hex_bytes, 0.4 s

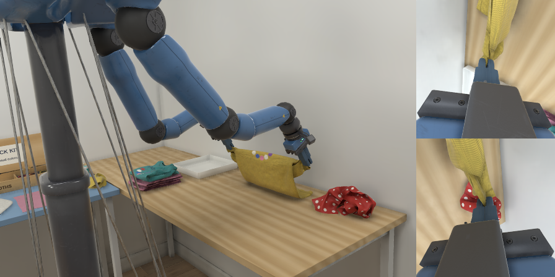R 335 397 1372, 40 88 28, 71 -48 51, 4. L 70 397 1710, 40 87 28, -71 49 -51, 3. Base. Camera 1368, -1 20 98, 100 7 0

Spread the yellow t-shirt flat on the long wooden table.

7FF5148DB9EB8017F6FB780AB098DA6217F17EEFFF800800800
